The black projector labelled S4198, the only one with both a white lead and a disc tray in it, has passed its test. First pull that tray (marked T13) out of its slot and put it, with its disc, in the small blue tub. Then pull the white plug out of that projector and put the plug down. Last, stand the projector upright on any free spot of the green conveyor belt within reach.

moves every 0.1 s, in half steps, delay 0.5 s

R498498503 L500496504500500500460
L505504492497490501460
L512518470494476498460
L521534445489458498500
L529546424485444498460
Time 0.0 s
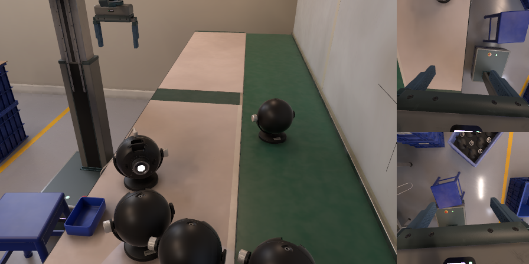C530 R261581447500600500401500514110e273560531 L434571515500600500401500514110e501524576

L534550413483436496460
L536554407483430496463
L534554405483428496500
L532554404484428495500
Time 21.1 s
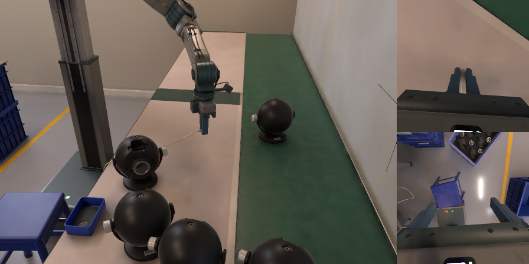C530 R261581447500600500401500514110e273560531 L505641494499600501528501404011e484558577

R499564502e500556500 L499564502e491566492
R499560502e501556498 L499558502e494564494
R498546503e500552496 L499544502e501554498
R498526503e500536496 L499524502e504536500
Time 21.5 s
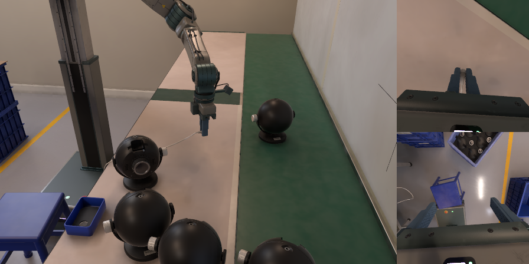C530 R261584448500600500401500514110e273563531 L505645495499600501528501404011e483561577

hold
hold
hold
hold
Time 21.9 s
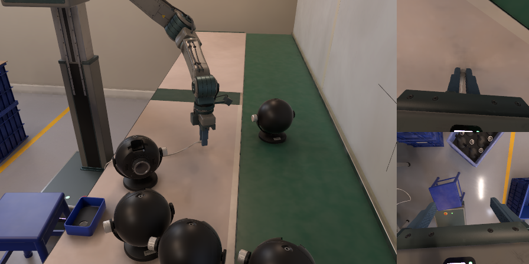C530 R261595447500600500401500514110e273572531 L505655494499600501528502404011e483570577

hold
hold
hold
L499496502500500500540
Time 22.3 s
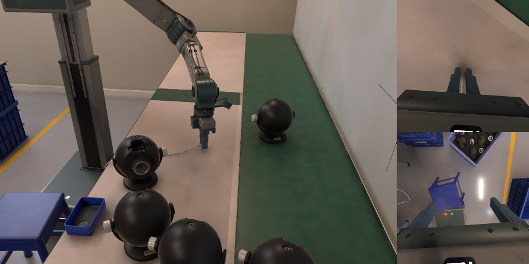C530 R261596448500600500401500514110e273575531 L505656494499600501528501404011e484572578

L498494503500500500540
L498494503500500500540
L499488502500500500540
L499470502498500499540
L497448498499500497540
L484436485500500493540
L467432467502502485530
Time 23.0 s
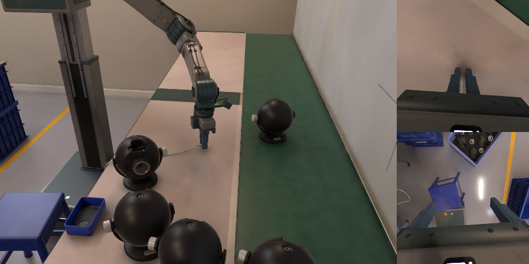C530 R261596448500600500401500514110e273575531 L505656494499600501528502404011e484572577

L447432442503502476500
L431428423505504470500
L420424409504502464500
L415420406501502461500
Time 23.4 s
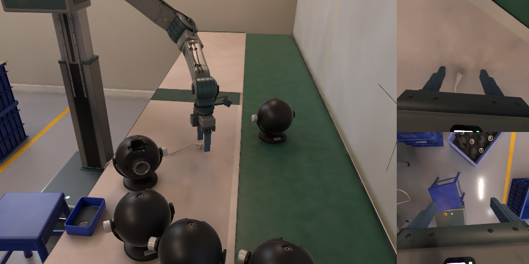C530 R261596447500600500401500514110e273575531 L505651494500600501528501404090e486569579

L413418406498498458500
L410416410496498457500
L405416414496496457500
L401418418497496456500
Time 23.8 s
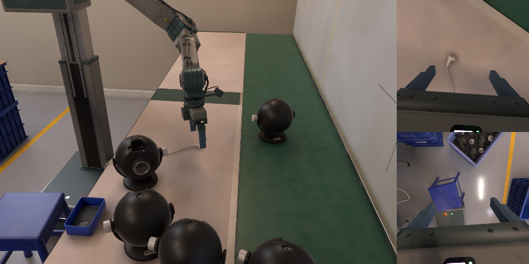C530 R261596448500600500401500514110e273575531 L497641485512599503526500404110e480575572

L393424422499496457500
L384434429502496456500
L377450436508494458500
L371470442514494459500
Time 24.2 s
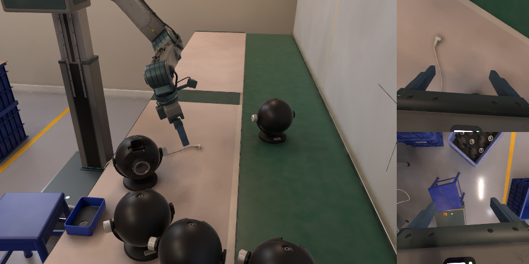C530 R261596447500600500401500514110e273575531 L483629470533594503526494404110e464586558

L371498446520490461500
L373526450525488464500
L383552456528486468500
L396570462527486472500
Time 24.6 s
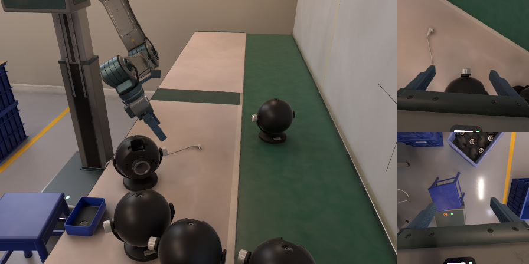C530 R261596447500600500401500514110e273575531 L467618458554584503526487404110e438593542

L417572474522490476500
L437562484516494482500
L461540494
L481520500503500495500
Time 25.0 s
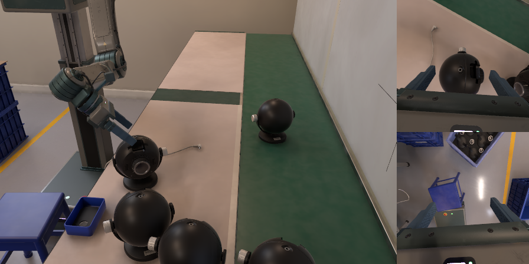C530 R261596447500600500401500514110e273575531 L447619449569571516529493405110e412590528

hold
hold
hold
hold
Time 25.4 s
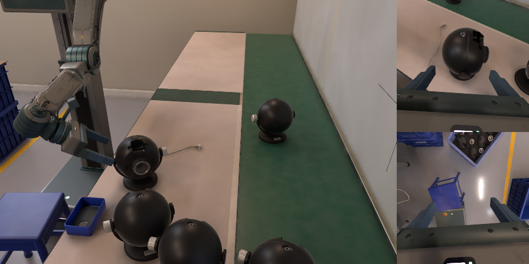C530 R261596447500600500401500514110e273575531 L434630444576558528535500406110e399580517

hold
hold
L501496506
hold
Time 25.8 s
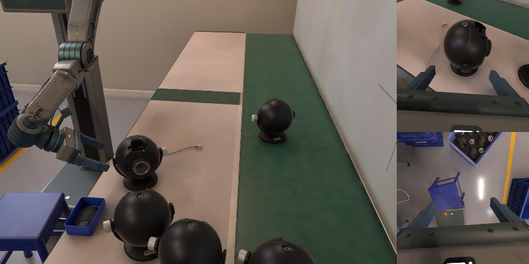C530 R261596448500600500401500514110e273575531 L432632444577557529534501406110e398579516

hold
hold
L501496503
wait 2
L518508509
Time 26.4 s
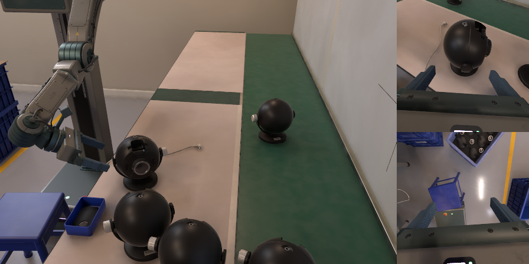C530 R261596448500600500401500514110e273575531 L432632444577557529534501406110e399579517

L535522515
L552534523
L558540525502500501500
L559542526
L558540525
L552536523
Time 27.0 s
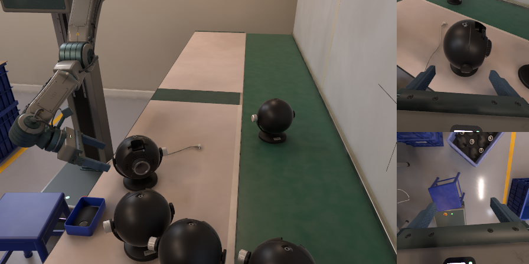C530 R261596447500600500401500514110e273575531 L434633444577557529534501406110e400580517

L546532520
L533522516
hold
hold
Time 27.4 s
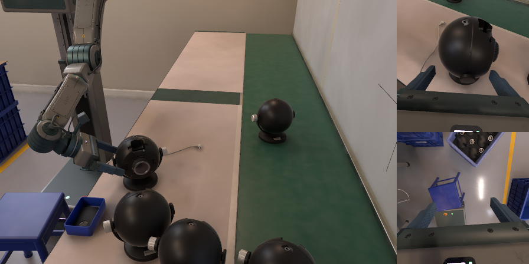C530 R261596447500600500401500514110e273575531 L444640448577557529534501406110e405582519

hold
hold
hold
hold
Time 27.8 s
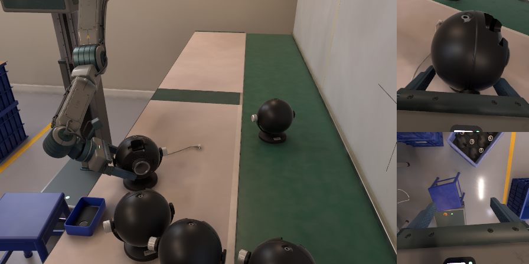C530 R261596448500600500401500514110e273575531 L450645450577557529534502406110e408583520

L501496503500500500460
L500496504500500500460
L500496504500500500460
hold
L499496502500500500490
L498496503500500500490
L501484503500500500490
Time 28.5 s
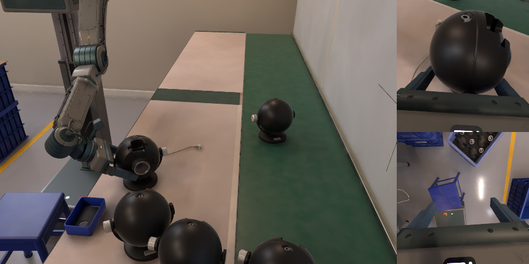C530 R261596447500600500401500514110e273575531 L450645450577557529534502406110e408583520

L502464504
L516448501498502499500
L540446497499510497500
L570458495499520497500
L599472490501530498500
L623482486501536498500
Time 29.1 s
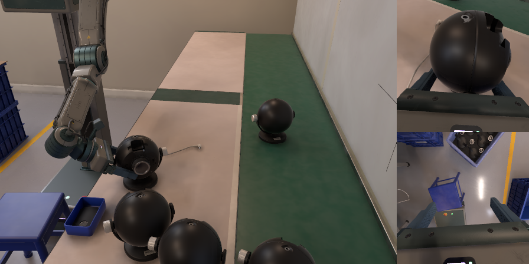C530 R261596447500600500401500514110e273575531 L450645450576558529534502406097e409584521

L635488482499538497500
L640490480499540497500
L640490480498540499500
L632488482498538499500
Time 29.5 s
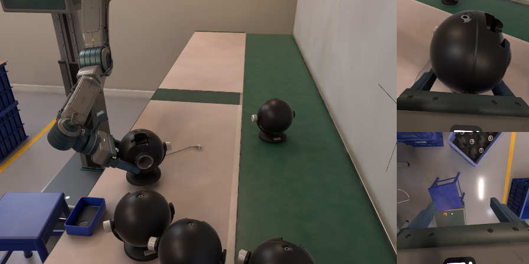C530 R261596447500600500401500514110e273575531 L456638449578558524528502404097e415588526

L618488485498534499500
L598488487499530497500
L576490489499524497500
L552490493499516497500
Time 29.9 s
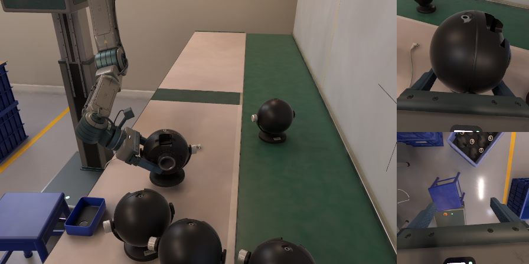C530 R261596447500600500401500514110e273575531 L478637446581558508508502400097e428589532

hold
L511492502498504499500
hold
hold
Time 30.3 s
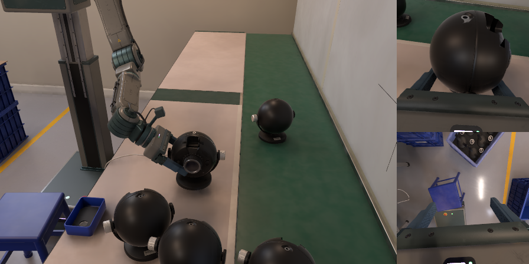C530 R262596447500600500401500514110e273575531 L496637443581558492489502401097e439588536

hold
L498492503499500497500
hold
R498498503
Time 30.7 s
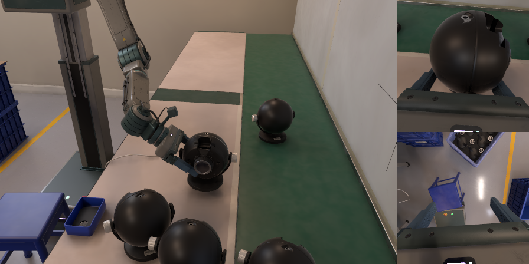C530 R261596447500600500401500514110e273575531 L501636442581558488484502401097e442588537

R498502503
R498508503e499506497 Le499508497
R498514503e499514497 Le501514498
R498520503e499522497 L498492503e504524500
R498526503e499526497 Le506528502
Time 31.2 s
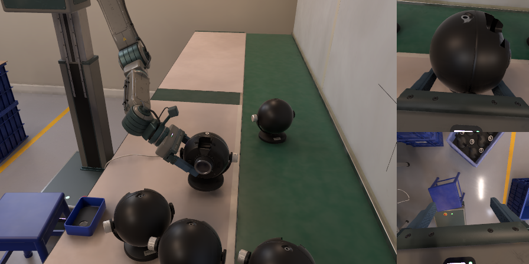C530 R261596447500600500401500514110e273575531 L502636442581558488484502401097e442588537

R498532503e499532497 Le507532500
R498538503e499538497 Le509538501
R498542503e499542497 Le510542499
R498546503e499546497 L498490503e512546500
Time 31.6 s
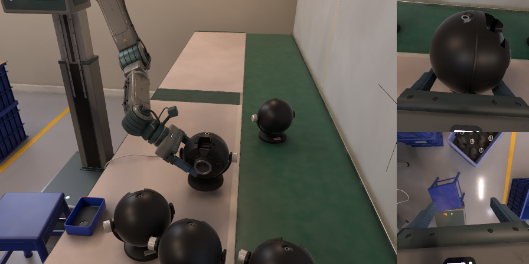C530 R261598447500600500401500514110e273576531 L502637442581558488484502401097e442589537

R498550503e499550497 Le513546499
R498554503e499552497 Le513548499
R498556503e499554497 Le511548498
R498558503e499554497 Le510548495
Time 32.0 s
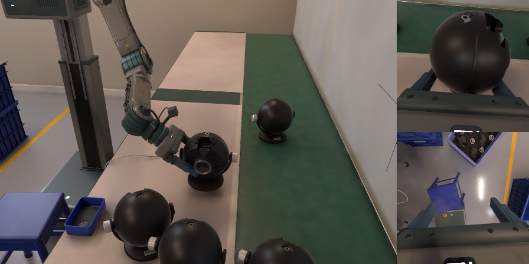C530 R261604447500600500401500514110e273583531 L501637442581558488484502401097e444596539

R498558503e501554498 Le510546495
R498558503e501554498 Le510546495
R498558503e501554498 Le510546492
R498556503e499554497 Le510546492
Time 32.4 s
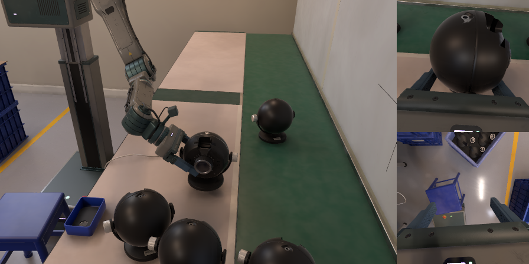C530 R262613447500600500401500514110e273592531 L502636442581558488484502401097e447603539

R498554503e499554497 Le508546491
R498550503e500552496 Le509544489
R498544503e499550494 Le509544489
R498540503e499546494 L498494503e508540488
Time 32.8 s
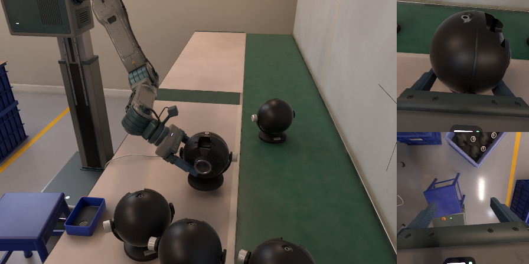C530 R261623447500600500401500514110e273601531 L502636442581558488484502401097e449611539

R498536503e500540496 Le505534489
R498530503e499532497 Le502526489
R498524503e499524497 Le501520491
R498518503e499518497
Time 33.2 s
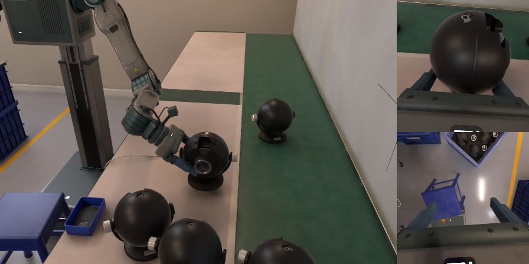C530 R261631447500600500401500514110e273610531 L502636442581558488484502401097e451618539

R498512503
hold
hold
hold
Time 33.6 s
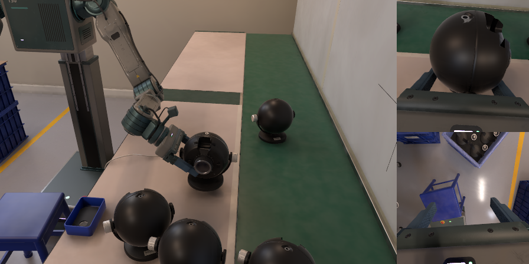C530 R261637447500600500401500514110e273616531 L502636442581558488484502401097e452623538

L523494498498508499500
L549496493498516499500
L585498490499524497500
L606498487499530497500
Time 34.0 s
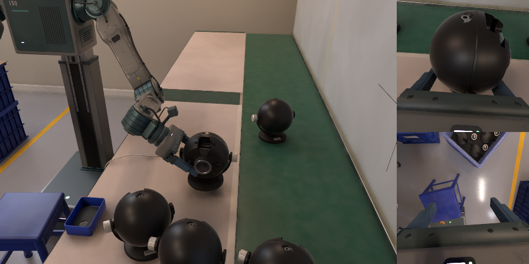C530 R261638447500600500401500514110e273617531 L502636442581558488484502401097e453624538

L624498484499536497500
L632496482498540499500
L639496482498542499500
L639496482498544499500
L639496482497542498500
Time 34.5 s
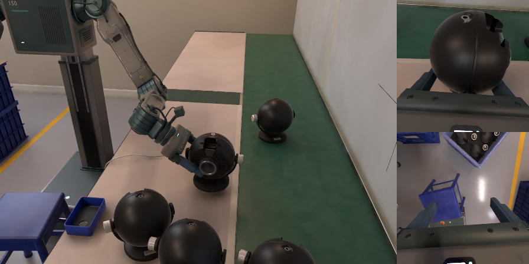C530 R261638447500600500401500514110e273617531 L510637441580558481476502403097e460621541

L636494484497540498500
L622494487497536498500
L606492489497532498500
L584492492497526498500
